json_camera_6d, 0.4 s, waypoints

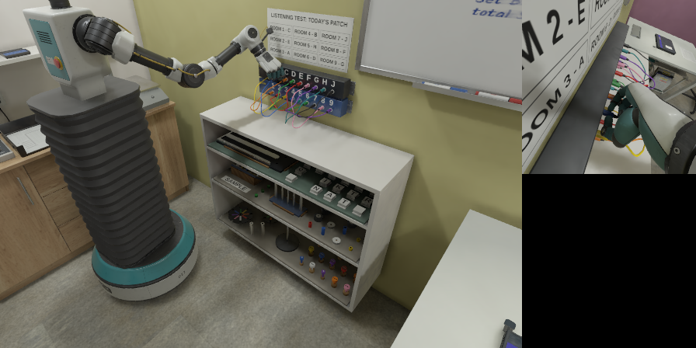R 72 -429 1471, 20 60 78, 69 48 -55, 3, tips 17 34 105, 18 59 108, 6 45 62, -10 44 56, -22 42 51. Base. Camera 1549, -3 -81 -58
{"arm": {"position": [0.072, -0.429, 1.471], "rotation": [0.699, -0.644, 0.312, 0.686, 0.479, -0.548], "gripper": 0.003, "thumb": [0.017, 0.034, 0.105], "index": [0.018, 0.059, 0.108], "middle": [0.006, 0.045, 0.062], "ring": [-0.010, 0.044, 0.056], "little": [-0.022, 0.042, 0.051]}, "base": [0.000, 0.000, 0.000]}

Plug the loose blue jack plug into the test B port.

{"arm": {"position": [0.066, -0.435, 1.451], "rotation": [0.701, -0.644, 0.306, 0.683, 0.485, -0.546], "gripper": 0.009, "thumb": [0.016, 0.030, 0.106], "index": [0.017, 0.061, 0.108], "middle": [0.006, 0.045, 0.063], "ring": [-0.010, 0.043, 0.057], "little": [-0.021, 0.042, 0.051]}, "base": [0.000, 0.000, 0.000]}
